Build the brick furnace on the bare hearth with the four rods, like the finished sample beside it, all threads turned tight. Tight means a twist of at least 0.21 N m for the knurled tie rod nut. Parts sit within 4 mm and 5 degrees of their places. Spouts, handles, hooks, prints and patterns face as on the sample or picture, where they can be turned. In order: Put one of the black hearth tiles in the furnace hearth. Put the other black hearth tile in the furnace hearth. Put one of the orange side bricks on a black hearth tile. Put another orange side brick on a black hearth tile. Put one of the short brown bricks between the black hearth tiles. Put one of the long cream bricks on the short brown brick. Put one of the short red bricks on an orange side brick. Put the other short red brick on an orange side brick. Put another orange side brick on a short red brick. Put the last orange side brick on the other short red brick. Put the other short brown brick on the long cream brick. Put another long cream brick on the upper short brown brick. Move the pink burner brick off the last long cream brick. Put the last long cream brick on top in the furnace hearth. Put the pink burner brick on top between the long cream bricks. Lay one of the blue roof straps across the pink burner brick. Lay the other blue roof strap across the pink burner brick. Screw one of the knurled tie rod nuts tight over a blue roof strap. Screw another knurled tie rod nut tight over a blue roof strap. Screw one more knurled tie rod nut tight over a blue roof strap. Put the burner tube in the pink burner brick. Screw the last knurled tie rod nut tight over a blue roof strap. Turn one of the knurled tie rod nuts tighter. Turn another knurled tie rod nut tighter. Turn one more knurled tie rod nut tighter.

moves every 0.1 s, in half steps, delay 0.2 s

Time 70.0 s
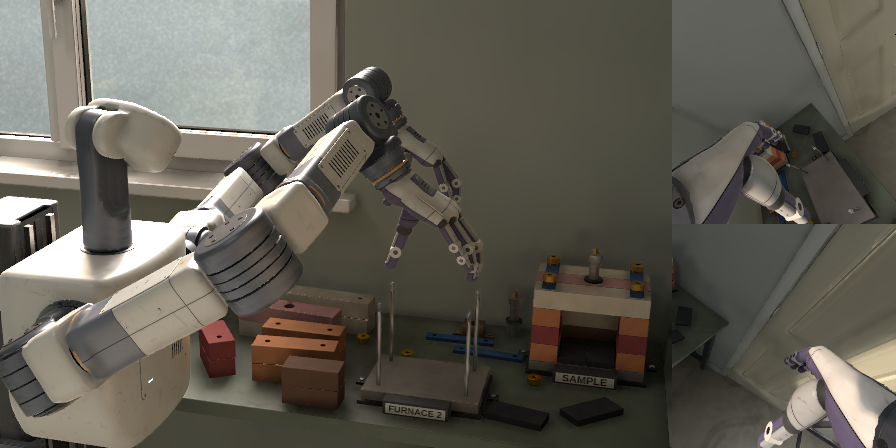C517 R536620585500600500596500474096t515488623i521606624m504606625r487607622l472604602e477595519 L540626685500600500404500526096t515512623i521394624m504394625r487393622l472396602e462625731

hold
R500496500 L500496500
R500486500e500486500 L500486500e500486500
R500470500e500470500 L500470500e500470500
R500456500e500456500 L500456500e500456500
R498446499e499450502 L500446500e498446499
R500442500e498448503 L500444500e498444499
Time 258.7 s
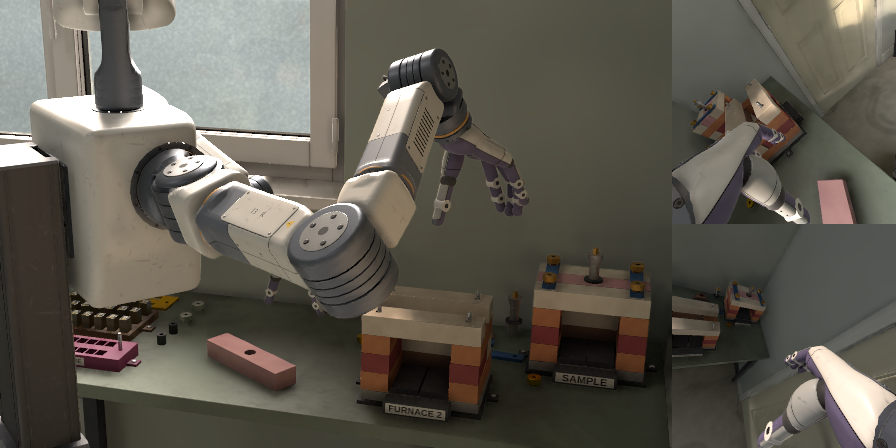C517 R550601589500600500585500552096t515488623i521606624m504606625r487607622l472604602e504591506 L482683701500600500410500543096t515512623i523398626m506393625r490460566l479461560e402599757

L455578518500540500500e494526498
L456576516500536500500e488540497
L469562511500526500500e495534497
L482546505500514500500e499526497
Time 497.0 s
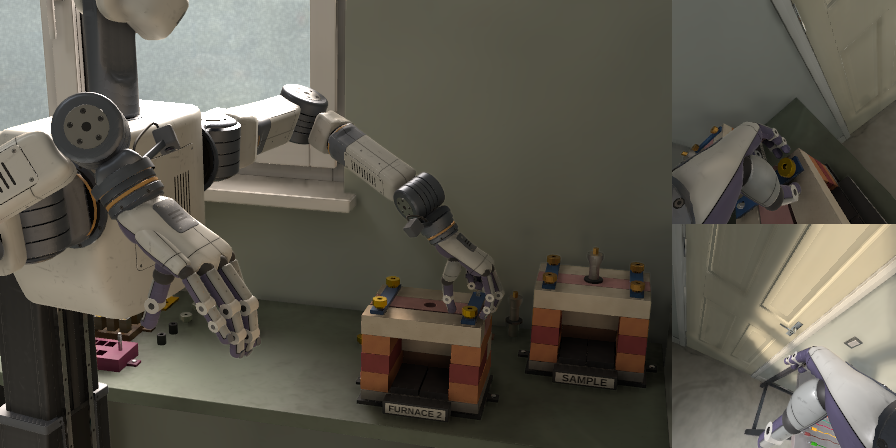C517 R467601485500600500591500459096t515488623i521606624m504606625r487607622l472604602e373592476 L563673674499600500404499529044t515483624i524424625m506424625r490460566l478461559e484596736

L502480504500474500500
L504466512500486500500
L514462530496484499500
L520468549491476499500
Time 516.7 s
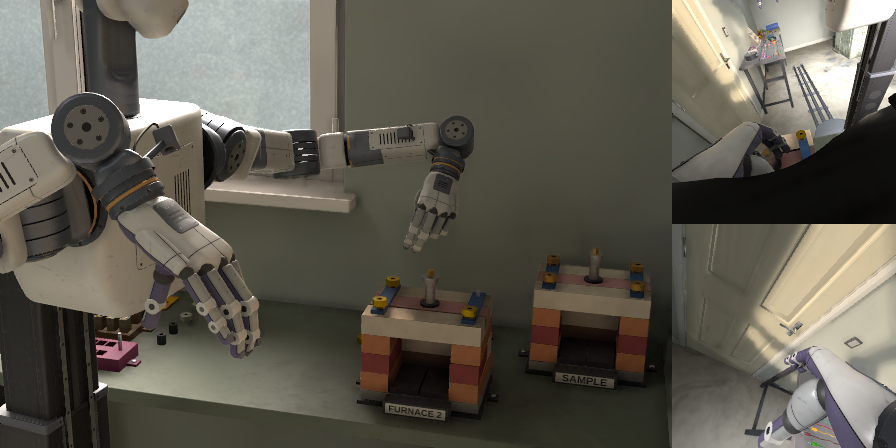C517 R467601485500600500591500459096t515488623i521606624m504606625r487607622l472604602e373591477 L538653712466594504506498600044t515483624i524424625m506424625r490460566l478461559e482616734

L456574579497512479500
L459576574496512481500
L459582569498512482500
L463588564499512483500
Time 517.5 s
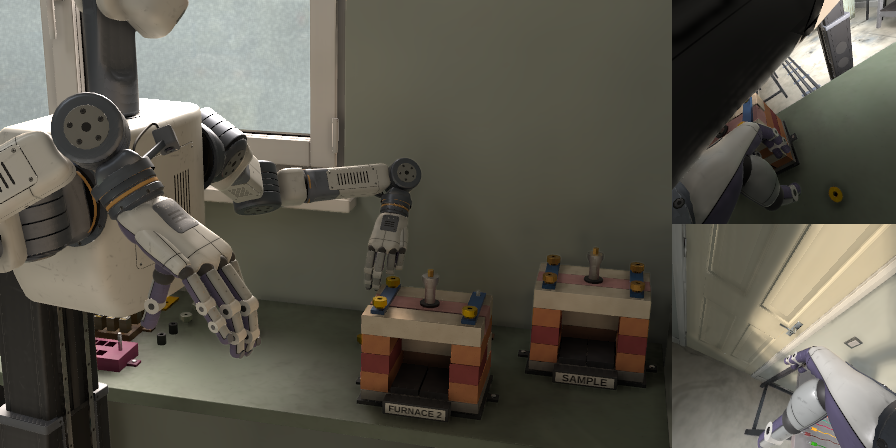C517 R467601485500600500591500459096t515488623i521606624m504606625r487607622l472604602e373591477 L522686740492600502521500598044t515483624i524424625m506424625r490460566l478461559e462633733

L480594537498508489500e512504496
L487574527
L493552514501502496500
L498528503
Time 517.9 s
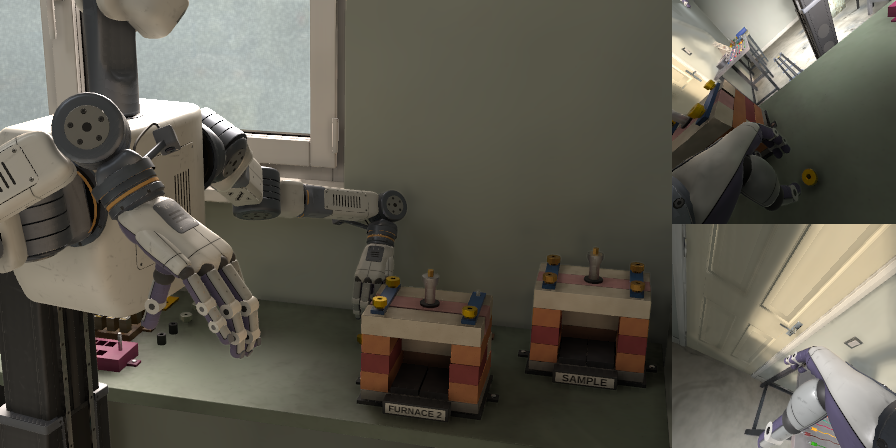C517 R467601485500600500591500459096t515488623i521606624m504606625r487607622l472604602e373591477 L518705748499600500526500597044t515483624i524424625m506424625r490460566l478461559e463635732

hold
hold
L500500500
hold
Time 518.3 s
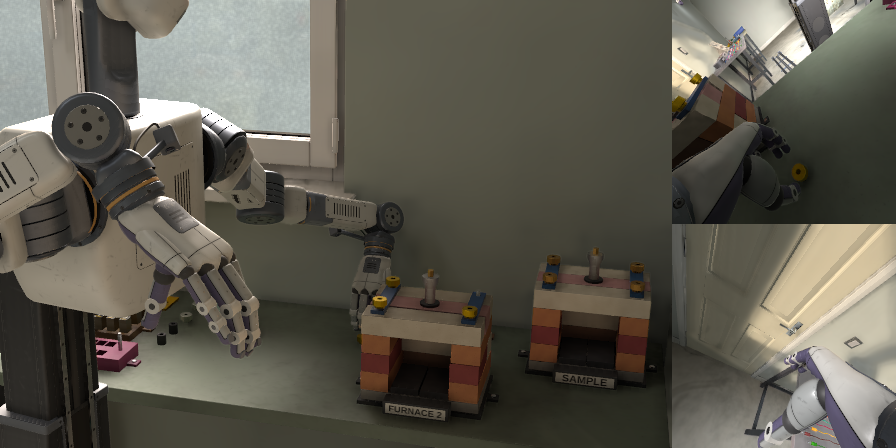C517 R467601485500600500591500459096t515488623i521606624m504606625r487607622l472604602e373591477 L518710749500600500526500596044t515483624i524424625m506424625r490460566l478461559e465637731

L500508500t500497500i500501500m500501500
L501520503t501489498i499505499m500505499r500500499l501500499
L499530502499500502500t500496500i500501500m500502500r500499500l501500500
L499532502t501488498i499506500m500506499r500500498l500500499
L500532500t499504501i500499501m500499501r500500501l500500501
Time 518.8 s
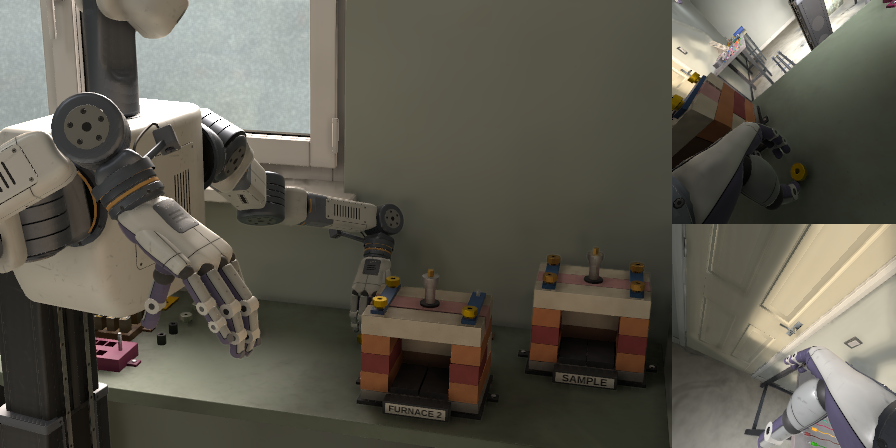C517 R467601485500600500591500459096t515488623i521606624m504606625r487607622l472604602e373591477 L518712749500600500526500597039t515480624i524426625m506425625r490460566l479461559e466638730

L500530500
L500522500
L500512500
hold
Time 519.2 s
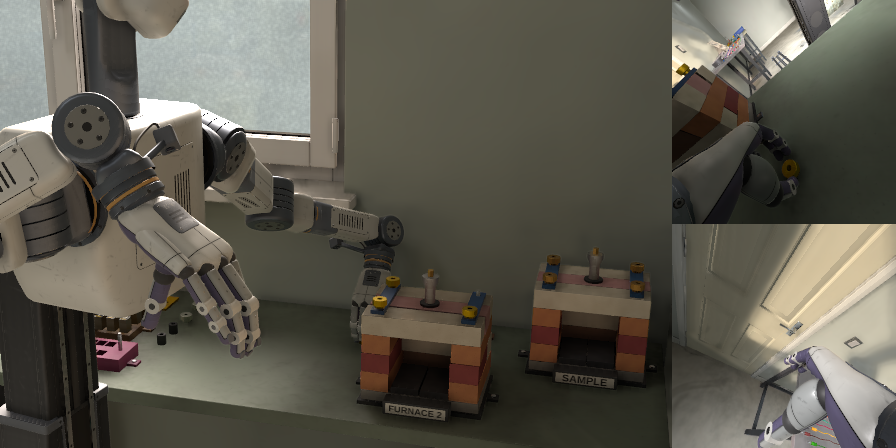C517 R467601485500600500591500459096t515488623i521606624m504606625r487607622l472604602e373591477 L517718749500600500526501596035t515477624i523427625m506427625r490460566l479461559e470640728

hold
hold
Lt500494500i500505500m500505500
hold
Li500506500m500505500
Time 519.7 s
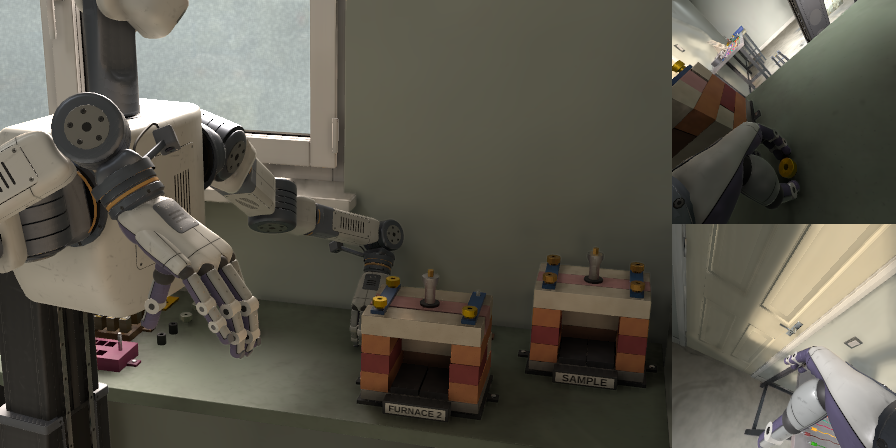C517 R467601485500600500591500459096t515488623i521606624m504606625r487607622l472604602e373591477 L517720749500600500526500596038t515480624i523426626m506426625r490460566l479461560e471640727

Lt500495500i500506500m500505500
Lt500496500i500506500m500505500
Lt500495500i500506500m500505500
Lt500499500i500502500m500501500
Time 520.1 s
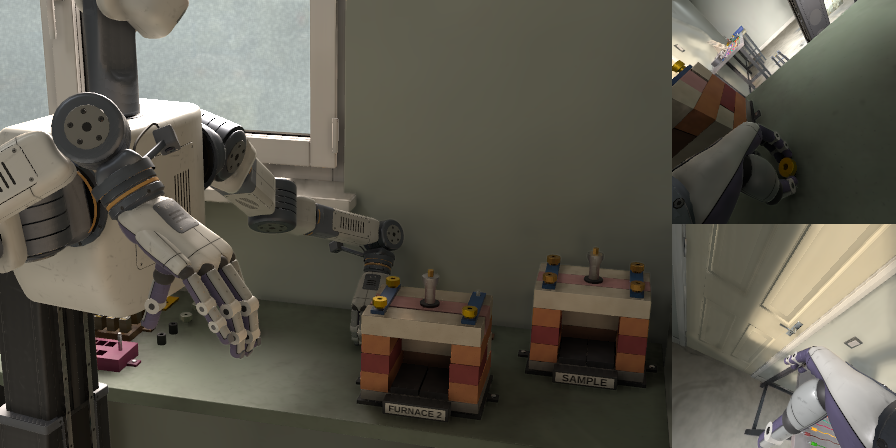C517 R467601485500600500591500459096t515488623i521606624m504606625r487607622l472604602e373591477 L517720749500600500526500596025t515473625i523434626m506433626r490460566l479461560e471640727

Lt501491497i500504498m500503498r500500499l500500499
Lt502483495i499507497m500506497r500500497l500500497
Lt502478493i498510497m500509496l501500497
L500492500t502481494i498510497r500500497
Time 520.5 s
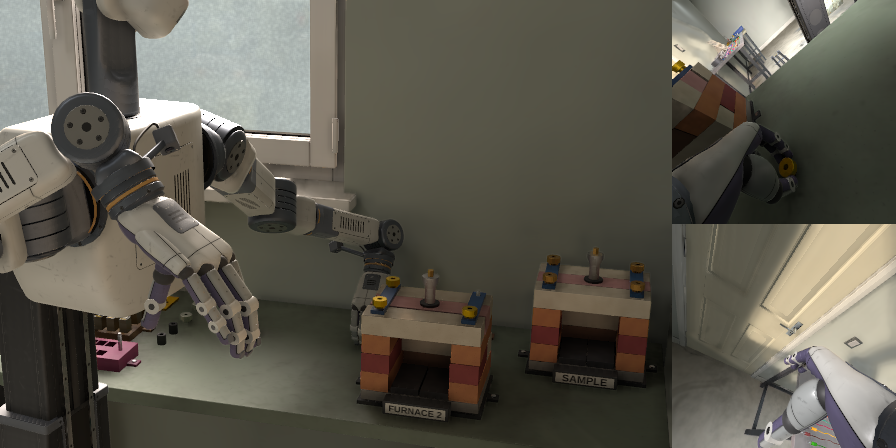C517 R467601485500600500591500459096t515488623i521606624m504606625r487607622l472604602e373591477 L517720749500600500526500596023t515473625i524436626m506435626r490460566l479461560e471640727

L501474498i498511497m499510496r500500497l501499497
L509452494500498500500
L518434483500494500500r500500497l500500498
L530420472500490500500t503481494r500500497l500500498
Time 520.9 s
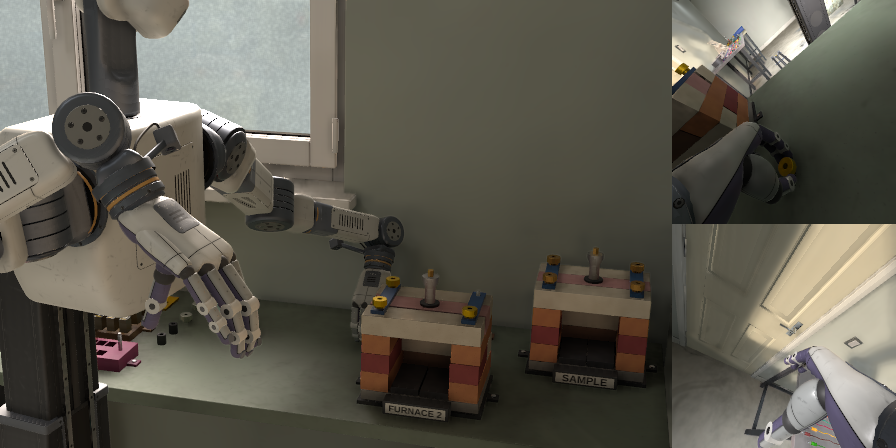C517 R467601485500600500591500459096t515488623i521606624m504606625r487607622l472604602e373591477 L518717749500600500526500597020t514470624i524436625m506435625r490460562l479460555e470640728

L540414461500488500500
L548410455500486500500r500499497l500499498e490482512
L551412452500486500500e498468518
L553416451498484499500e508468517
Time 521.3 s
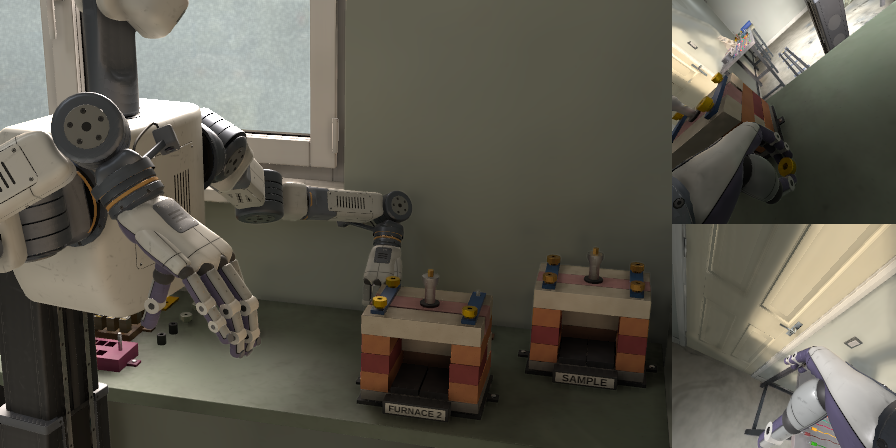C517 R467601485500600500591500459096t515488623i521606624m504606625r487607622l472604602e373591477 L524701743500600500520500598020t515471624i524436625m506436625r490460559l479460553e464637731

L556420448498484499500m500509497r500499499l500499499e515476510
L559420446498482499500
L563420443500482500500
L562422442500482500500r499499499
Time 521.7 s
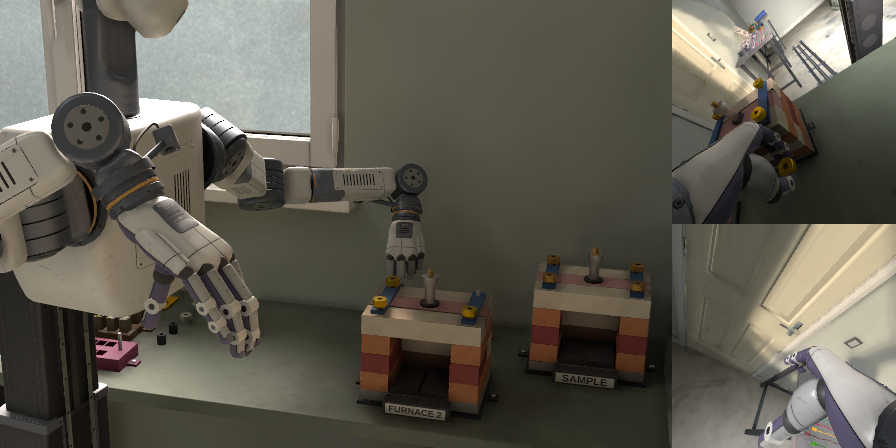C517 R467601485500600500591500459096t515488623i521606624m504606625r487607622l472604602e373591477 L535684733500600500509500600020t515471624i524436625m506436625r490459557l478459552e465631734

L561424444500484500500
L561426444498484499500
L562426442498482499500e541464503
L566440440498480499500
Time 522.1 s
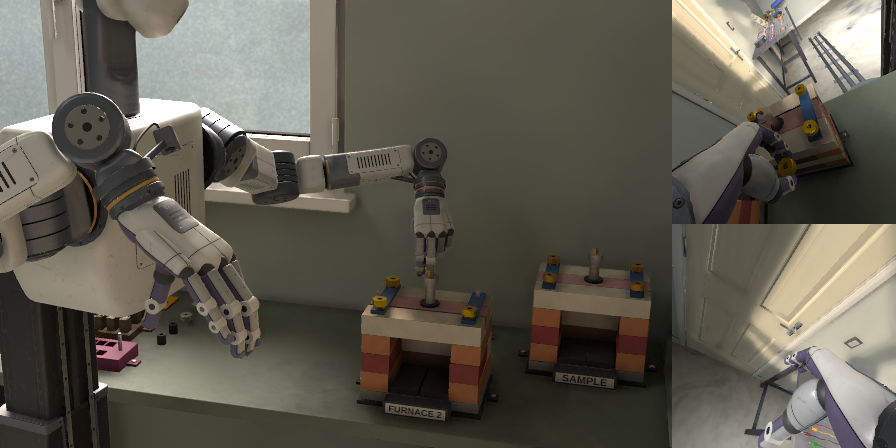C517 R467601485500600500591500459096t515488623i521606624m504606625r487607622l472604602e373591477 L548668722500600501497499600020t515471624i524436625m506436625r490458556l478459551e471628734

L572468435500480500500e548470493
L574500431500480500500e549484484
L568530437500480500500e544496481
L553548451498484499500e532510480
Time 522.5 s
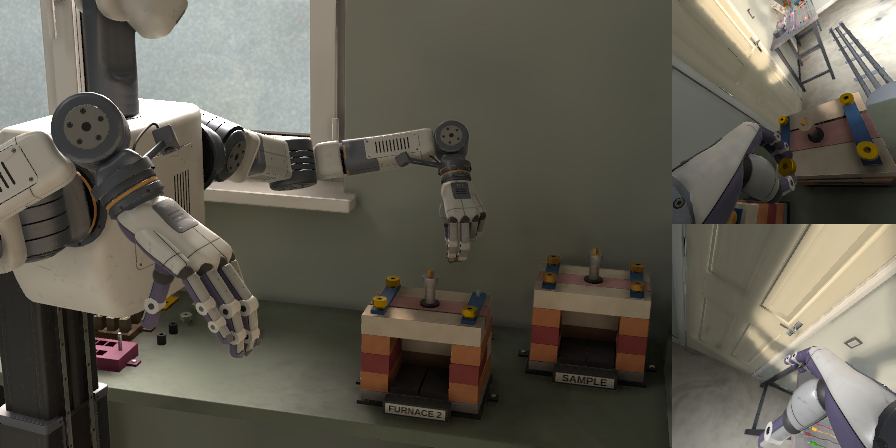C517 R467601485500600500591500459096t515488623i521606624m504606625r487607622l472604602e373591477 L561659709500600500484500599020t515471624i524436625m506436625r490458556l478459551e480621734

L532548473499490497500
L515536488
hold
L501504498
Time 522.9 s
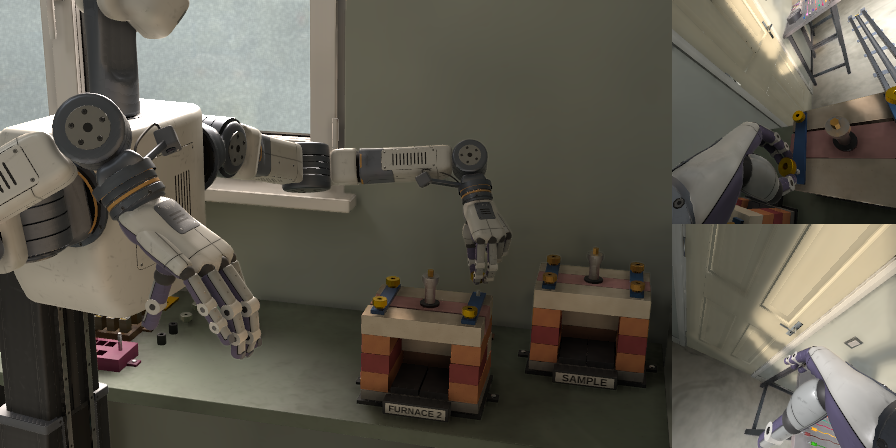C517 R467601485500600500591500459096t515488623i521606624m504606625r487607622l472604602e373591477 L571667701500600500474500597020t515471624i524436625m506436625r490458556l478459551e487621730

hold
hold
L499504502499500502500
L499510504498500503500
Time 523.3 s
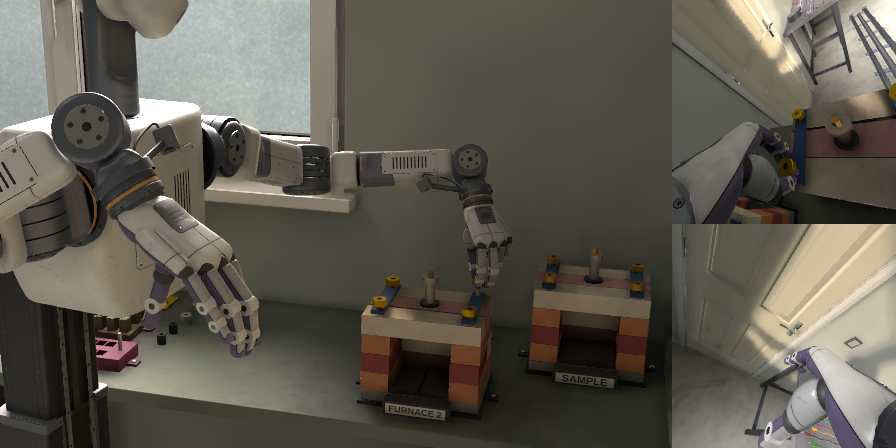C517 R467601485500600500591500459096t515488623i521606624m504606625r487607622l472604602e373591477 L571668701500600500474500597020t515471624i524436625m506436625r490458556l478459551e488623729

L501510503
L500508500
L500504500
hold
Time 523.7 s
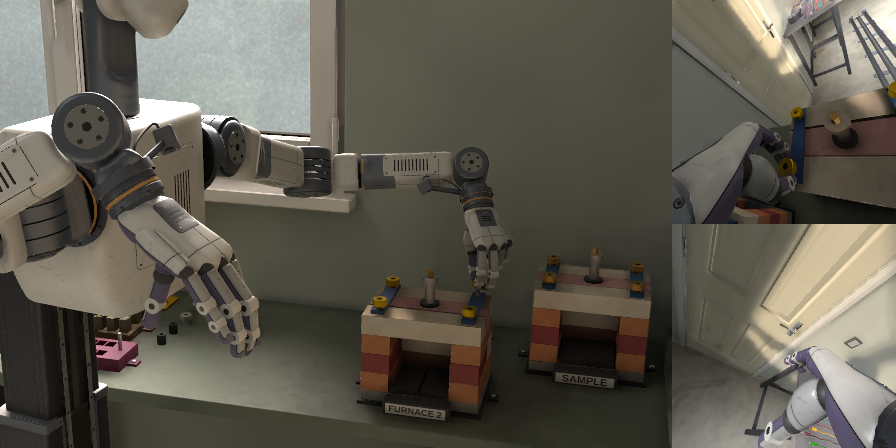C517 R467601485500600500591500459096t515488623i521606624m504606625r487607622l472604602e373591477 L571670701499600499474501597020t515471624i524436625m506436625r490458556l478459551e488623729

hold
hold
L500504500
L500506500
L500508500
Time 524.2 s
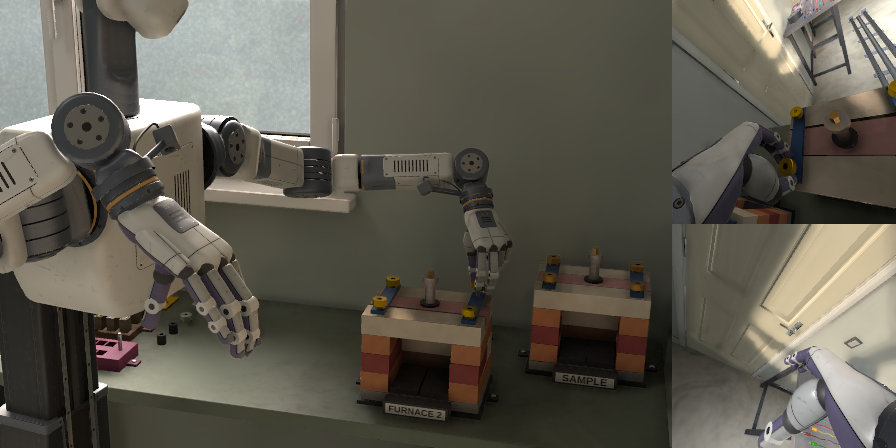C517 R467601485500600500591500459096t515488623i521606624m504606625r487607622l472604602e373591477 L571670701499600499474501597020t515471624i524436625m506436625r490458556l478459551e488624729

L500506500
hold
L500502500
hold
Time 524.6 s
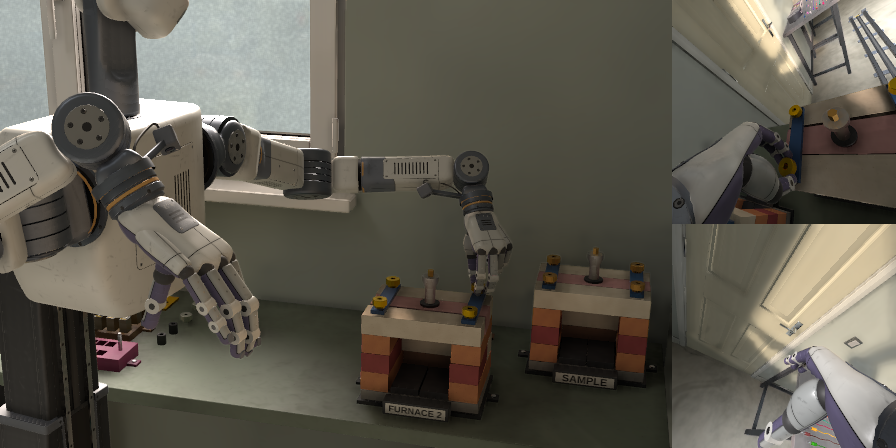C517 R467601485500600500591500459096t515488623i521606624m504606625r487607622l472604602e373591477 L571672701499600499474501597020t515471624i524436625m506436625r490458556l478459551e488624728

hold
L501500498501500498500
L499500497502502497500t502483495m500508497r500499500
L499500497501518498500
L501500498500536500500i499510497
L501502498500560500500
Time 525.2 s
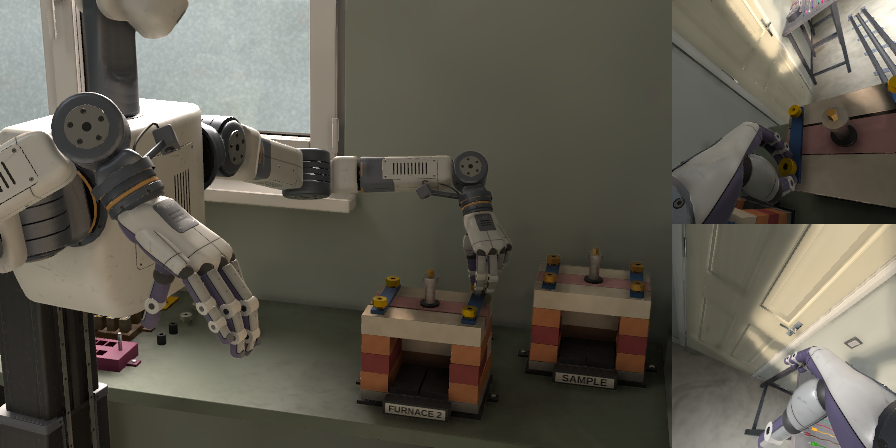C517 R467601485500600500591500459096t515488623i521606624m504606625r487607622l472604602e373591477 L571672701500600500476500597020t515471624i524436625m506436625r490457556l478459551e488624728

L500502500500578500500t502483495m500507497
L500500500502594501500i498509497
L501500498502602501500
L501500498502592501500e571480439
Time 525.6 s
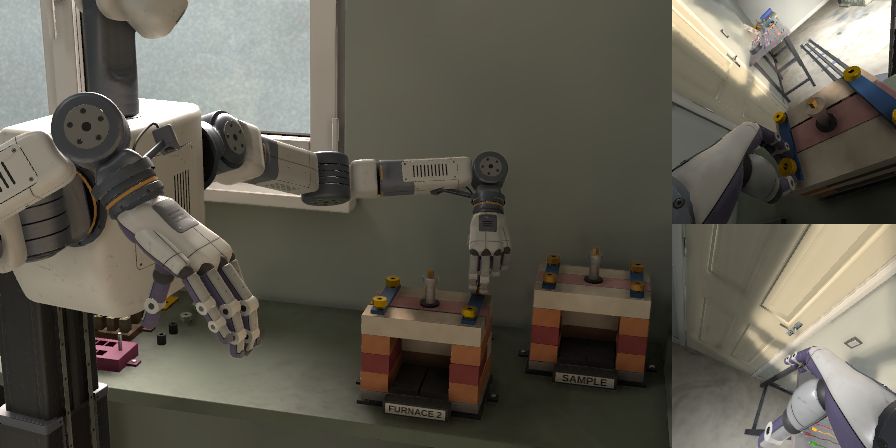C517 R467601485500600500591500459096t515488623i521606624m504606625r487607622l472604602e373591477 L571672701501600500511500599020t515471624i524436625m506436625r490457556l478459551e497625722

L501500498500576500500e550462464
L500500500500564500500e538452479
L500500500500560500500e532448485
L500500500502564501500e528450483
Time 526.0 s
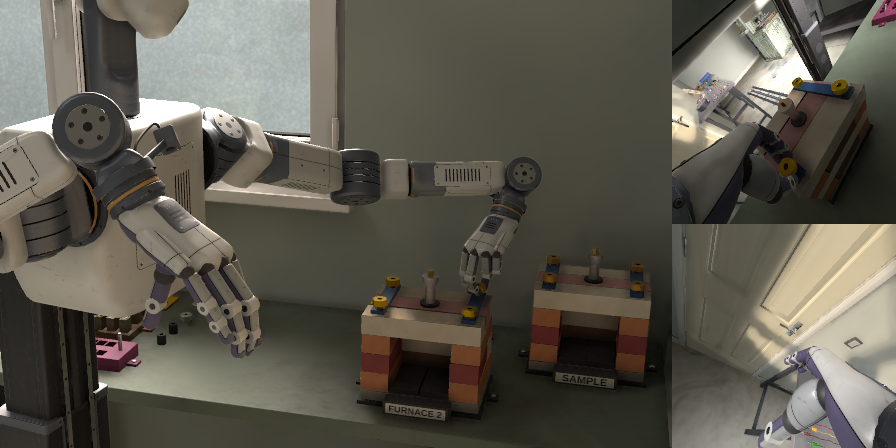C517 R467601485500600500591500459096t515488623i521606624m504606625r487607622l472604602e373591477 L571672701500600500571500570020t516471624i524436625m506436625r490457556l478459551e511621711

L500500500502568501500e526456481
L500500500500566500500t499483495m500506498e519464486
L500500500500556500500
L500500500500544500500e509484494
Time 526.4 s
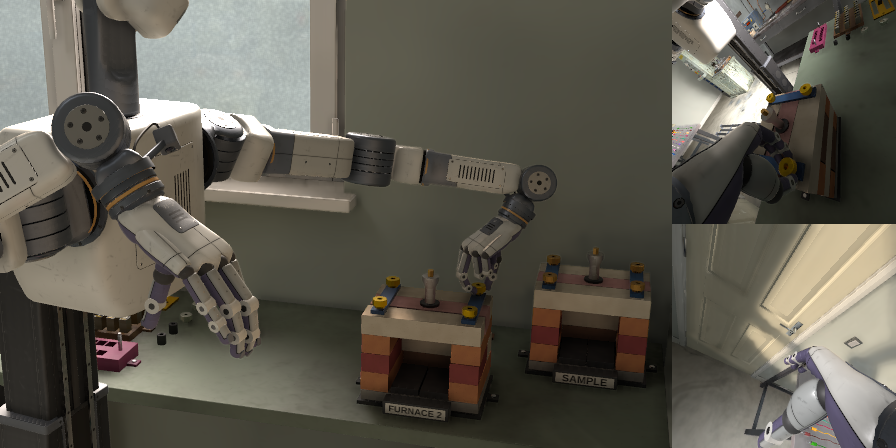C517 R467601485500600500591500459096t515488623i521606624m504606625r487607622l472604602e373591477 L571672701500600500594500533020t516471624i524436625m506436625r490457556l478459551e517612707

L498500499500524500500
hold
L500500500500502500500
hold
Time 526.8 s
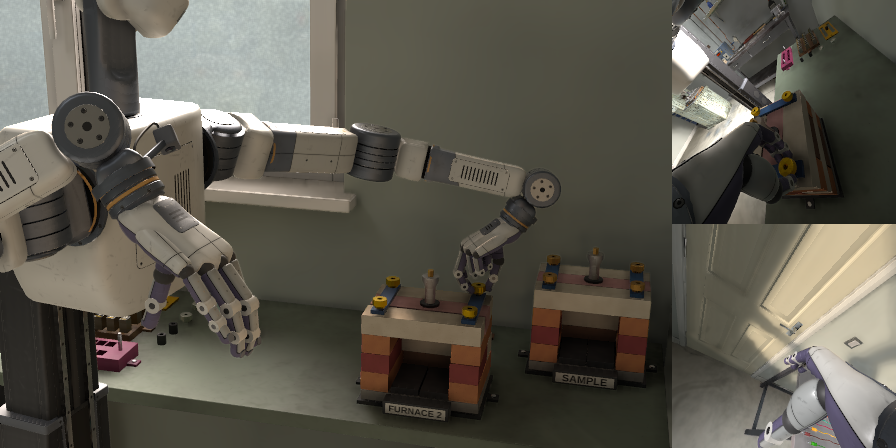C517 R467601485500600500591500459096t515488623i521606624m504606625r487607622l472604602e373591477 L571672701500600500600500509020t515471624i524436625m506436625r490457556l478459551e519608706

hold
L498500499500496500500t501485496
L498500499500490500500t500493498i499504499m500503499
L500500500500474500500t500501500i500499500m500499500
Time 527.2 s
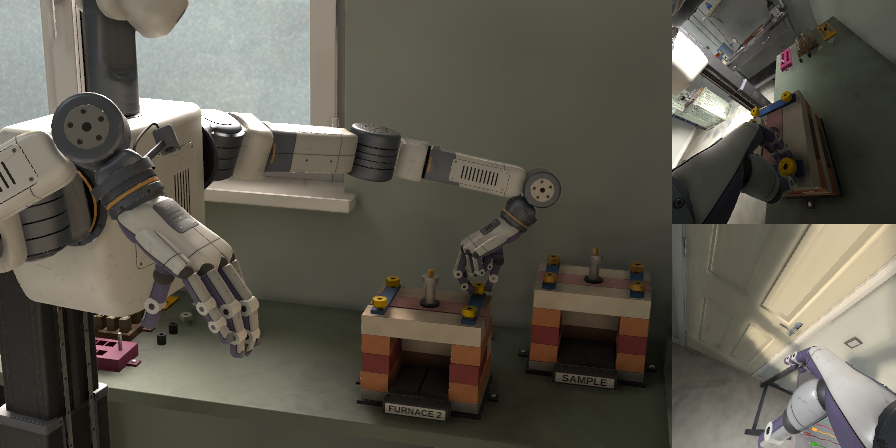C517 R467601485500600500591500459096t515488623i521606624m504606625r487607622l472604602e373591477 L571672701500600500600500508020t514471624i524436625m506436625r490457556l478459551e519608706

L500500500500454500500t500502500i500497500m500497500
L500500500500426500500t501503500i500496500m500496500
L500500500500402500500
L499502502500388500500
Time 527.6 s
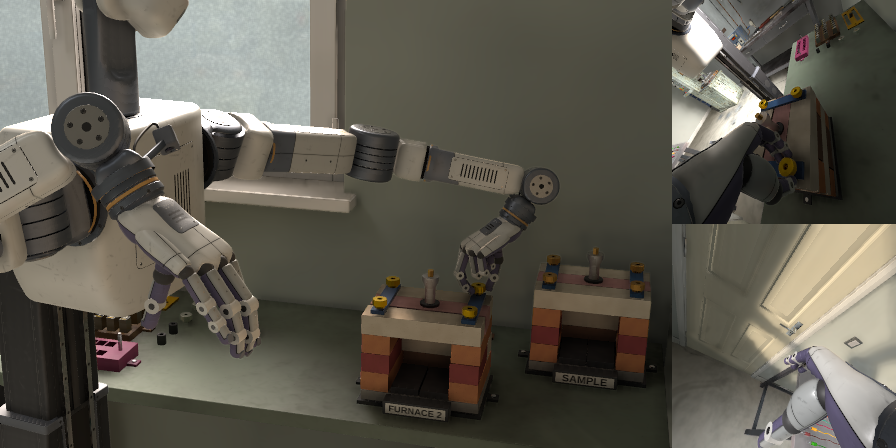C517 R467601485500600500591500459096t515488623i521606624m504606625r487607622l472604602e373591477 L571672701500600500595500530025t514473624i524434625m506434625r490457556l478459551e518609707

L499500502500386500500r500501502l500501501e437486574
L499498502498384499500r500502506l501502505
L497498501498386499500r500501504l500501504
L497498501498386499500l500501503
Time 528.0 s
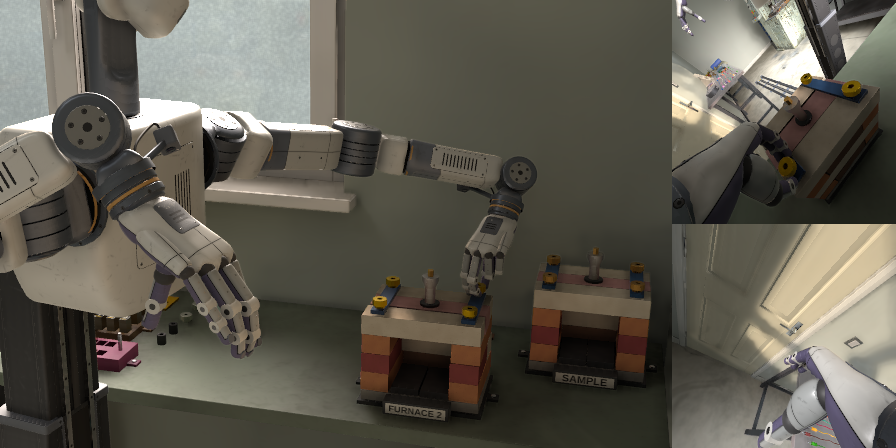C517 R467601485500600500591500459096t515488623i521606624m504606625r487607622l472604602e373591477 L571672701500600501549499587028t515475624i524432625m506431625r490458557l478459552e510609717

L498498499498386499500r500500502l500500502
L498498499499384497500
L498500499499388497500r500500502l501500502
L498500499499408497500r500500502
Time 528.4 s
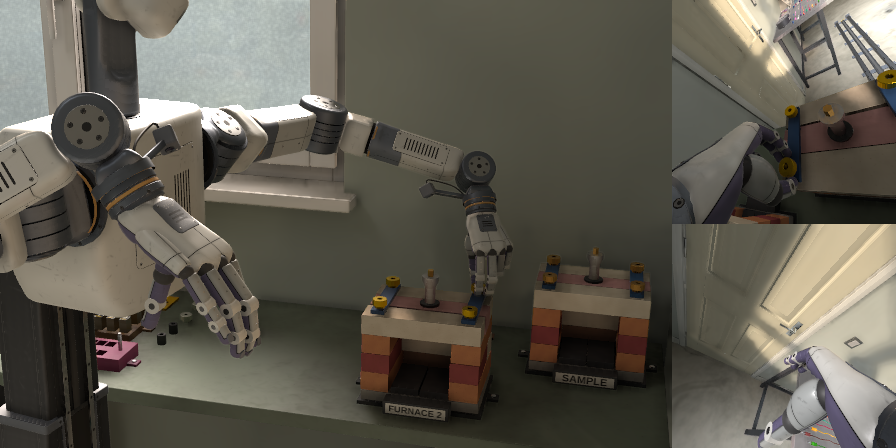C517 R467601485500600500591500459096t515488623i521606624m504606625r487607622l472604602e373591477 L571672701499600501473499596029t515475624i524432625m506431625r490459562l478460556e494600731

L498500499498428499500r500500502l500500502
L500500500500438500500r500500502l500500502
L501500498500440500500
L499500497500444500500r500501501
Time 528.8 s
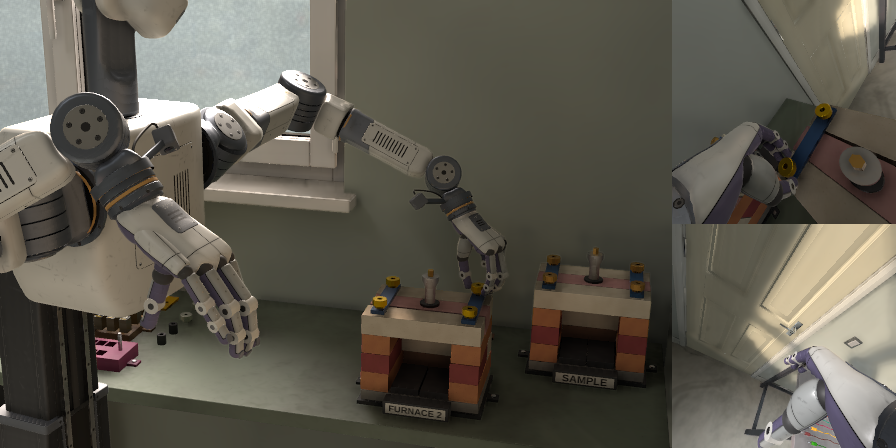C517 R467601485500600500591500459096t515488623i521606624m504606625r487607622l472604602e373591477 L571672701500600500423499564029t515475624i524432625m506431625r490459564l478461558e483590737

L499500497498446499500r500501501
L500500500498446499500
L500500500500446500500
L500500500500438500500
